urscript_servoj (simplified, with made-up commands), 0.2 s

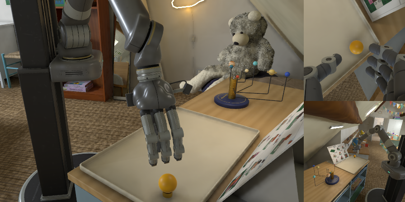R joints 66 39 -1 89 -9 40 7, 334 -632 844, 12 -27 -95, 6 -96 28, 57, tips 0 -41 175, 30 40 178, 0 40 178, -30 40 178. Torso joints 657. Base. Camera 238 -1188 1207, 12 92 -38, 99 -13 0
servoj([1.1451, 0.6778, -0.0240, 1.5598, -0.1496, 0.6992, 0.1256])
rq_move(159)
set_thumb([0.000, -0.041, 0.175])
set_index([0.030, 0.040, 0.178])
set_middle([0.000, 0.040, 0.178])
set_ring([-0.030, 0.040, 0.178])
set_torso([0.657])
set_base([0.000, 0.000, 0.0000])

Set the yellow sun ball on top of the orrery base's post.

servoj([1.1376, 0.8207, -0.0386, 1.3029, -0.2353, 1.0225, 0.0315])
rq_move(155)
set_thumb([0.000, -0.043, 0.176])
set_base([0.000, 0.000, 0.0003])
